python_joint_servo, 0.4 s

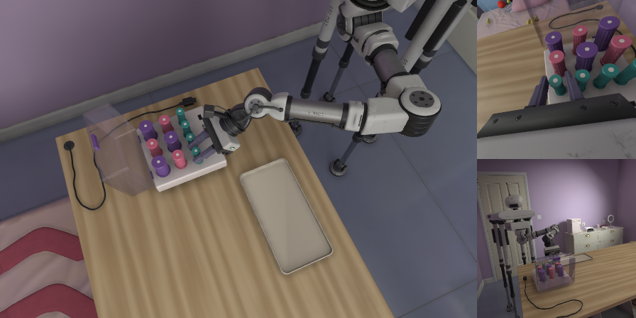R joints -62 101 89 118 121 45 -54, 838 -40 98, 76 -27 -59, -34 -94 -1, 33. Torso joints 553. Base. Camera 1021 330 959, -27 -29 -92, -73 68 0
arm.servo_j([-1.087, 1.766, 1.561, 2.058, 2.111, 0.794, -0.944])
arm.gripper.move(0.033)
torso.move(0.553)
base.move(0.000, 0.000, 0.000)

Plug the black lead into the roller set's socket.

arm.servo_j([-1.094, 1.793, 1.530, 2.058, 2.062, 0.803, -0.927])
arm.gripper.move(0.037)
